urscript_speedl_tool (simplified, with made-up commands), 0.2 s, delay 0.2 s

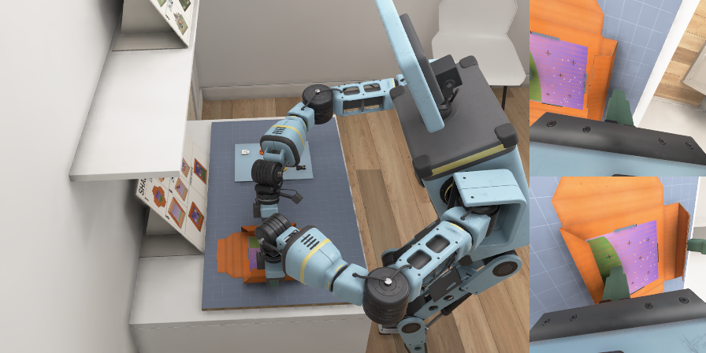R -16 1252 1024, 2 90 -43, 6 -43 -90, 0. L -5 1231 861, 0 100 0, 6 0 -100, 0. Base. Camera 1279, -2 70 72, 100 2 0

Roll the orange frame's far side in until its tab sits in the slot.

right: speedl(in_tool([0.000, 0.000, 0.000, 0.00, 0.00, 0.00]), a=5)
right: rq_move(255)
left: speedl(in_tool([0.001, -0.037, -0.005, -0.04, -0.02, 0.00]), a=5)
left: rq_move(255)
set_base([0.000, 0.000, 0.00])
